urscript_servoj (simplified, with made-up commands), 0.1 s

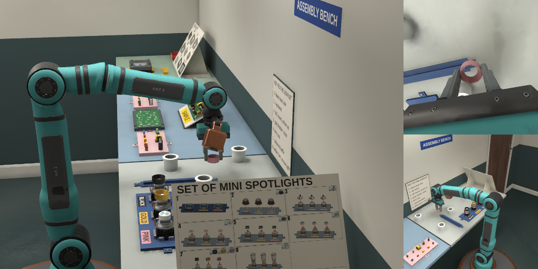R joints 0 -7 110 0 77 94, 577 -3 83, 0 0 -100, 100 -7 0, 42. Base. Camera 118 -1952 858, 20 92 -33, 98 -21 -1
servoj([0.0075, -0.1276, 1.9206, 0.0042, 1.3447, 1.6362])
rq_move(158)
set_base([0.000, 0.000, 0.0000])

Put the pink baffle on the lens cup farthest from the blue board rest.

servoj([0.1174, -0.1802, 1.9377, 0.0008, 1.3822, 1.5261])
rq_move(177)
set_base([0.000, 0.000, 0.0001])
